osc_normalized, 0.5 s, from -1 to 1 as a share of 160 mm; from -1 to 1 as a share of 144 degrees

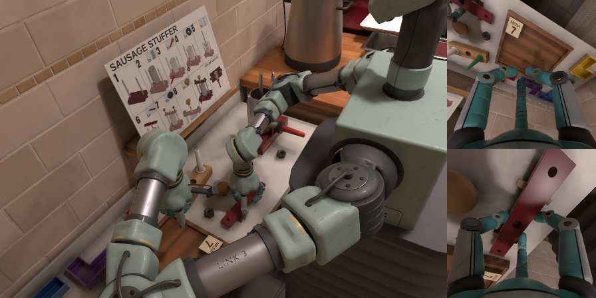R 376 2 26, 0 0 -100, -99 11 0, 46, tips 0 -33 147, 27 16 146, -24 15 147. L 409 259 256, 13 -8 -99, -77 62 -15, 17, tips 0 17 146, 14 -9 146, -14 -8 146. Base. Camera 1 602 921, 43 -60 -68, -85 -51 -10

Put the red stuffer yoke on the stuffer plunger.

[-0.003, -0.004, 0.038, 0.000, 0.000, 0.000, 0.85, 0.000, 0.126, -0.059, -0.069, -0.087, -0.041, 0.076, -0.084, -0.048, 0.000, 0.000, 0.000, 0.000, 0.000, 0.000, 0.77, 0.000, 0.000, 0.000, 0.000, 0.000, 0.000, 0.000, 0.000, 0.000, 0.000, 0.000, 0.000]
